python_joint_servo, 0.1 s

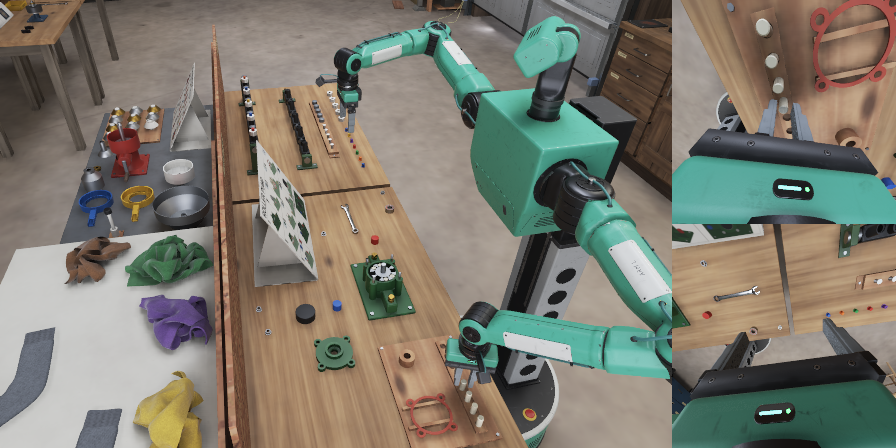R joints 0 102 4 115 103 -89 25, 436 -503 294, 0 0 -100, 0 -100 0, 110. L joints 89 84 -120 130 -111 67 -62, 359 396 48, 0 0 -100, 92 -39 0, 22. Torso joints 700. Base. Camera 818 1016 1083, -17 -76 -62, -98 22 1
right.servo_j([0.004, 1.784, 0.074, 1.998, 1.797, -1.551, 0.432])
right.gripper.move(0.110)
left.servo_j([1.547, 1.464, -2.089, 2.275, -1.946, 1.168, -1.086])
left.gripper.move(0.022)
torso.move(0.700)
base.move(0.000, 0.000, 0.000)

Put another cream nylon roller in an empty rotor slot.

right.servo_j([0.003, 1.784, 0.074, 1.998, 1.798, -1.551, 0.432])
left.servo_j([1.547, 1.462, -2.088, 2.275, -1.944, 1.170, -1.083])
left.gripper.move(0.000)
